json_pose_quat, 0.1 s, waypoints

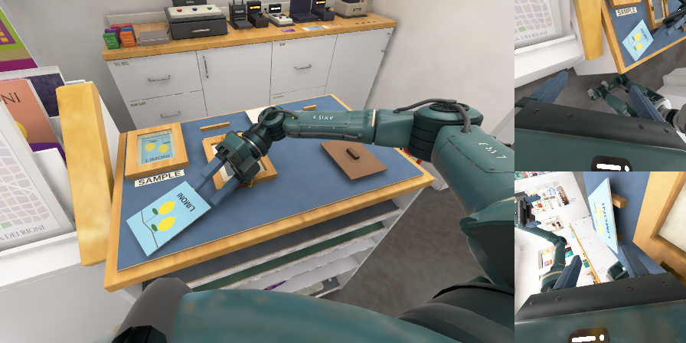R 423 -34 67, -37 85 -38, 11 -36 -93, 70. L 385 389 184, 21 -55 -81, -57 -74 36, 110. Base. Head -20 46. Camera 105 -28 440, 65 -24 -72, -34 -94 0
{"right": {"position": [0.423, -0.034, 0.067], "rotation": [0.544, -0.816, -0.151, 0.125], "gripper": 0.070}, "left": {"position": [0.385, 0.389, 0.184], "rotation": [0.249, 0.915, -0.260, 0.184], "gripper": 0.110}, "base": [0.000, 0.000, 0.000], "head": [-0.349, 0.801]}

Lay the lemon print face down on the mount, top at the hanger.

{"right": {"position": [0.417, -0.020, 0.061], "rotation": [0.550, -0.812, -0.153, 0.122]}, "left": {"position": [0.386, 0.389, 0.185]}}
